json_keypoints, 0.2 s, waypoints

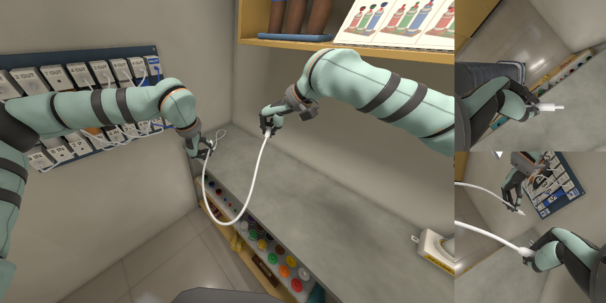R 477 -88 1256, 5 -6 -100, 55 83 -2, 0, tips 10 36 102, 15 41 103, 5 37 53. L 473 91 1196, 61 -53 -59, 49 -34 81, 0, tips 11 -31 104, 20 -45 106, 4 -42 104. Base. Head 4 38. Camera 95 6 1503, 77 5 -64, 7 -100 0
{"right": {"points": [471.6, -81.4, 1375.8, 471.7, -96.8, 1256.4, 482.8, -80.1, 1255.9], "thumb": [9.8, 35.9, 102.4], "index": [14.5, 40.8, 103.3], "middle": [5.3, 37.5, 52.6]}, "left": {"points": [400.2, 154.7, 1267.3, 478.4, 88.1, 1204.5, 468.6, 94.8, 1188.4], "thumb": [10.6, -31.2, 103.9], "index": [20.5, -45.5, 105.9], "middle": [3.9, -42.1, 103.9]}, "base": [0.0, 0.0, 0.000], "head": [0.069, 0.662]}

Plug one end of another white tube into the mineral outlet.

{"right": {"points": [473.3, -61.2, 1366.5, 472.9, -74.6, 1246.9, 483.0, -57.3, 1246.6], "thumb": [18.4, 56.9, 91.3], "index": [18.9, 22.7, 93.1], "middle": [5.3, 37.3, 52.7]}, "left": {"points": [394.8, 171.2, 1312.1, 475.1, 115.4, 1241.8, 465.2, 123.9, 1226.6], "thumb": [14.9, -47.6, 97.8], "index": [16.9, -32.3, 100.2], "middle": [4.2, -39.4, 102.6]}, "base": [-0.4, -0.2, -0.001], "head": [0.072, 0.669]}
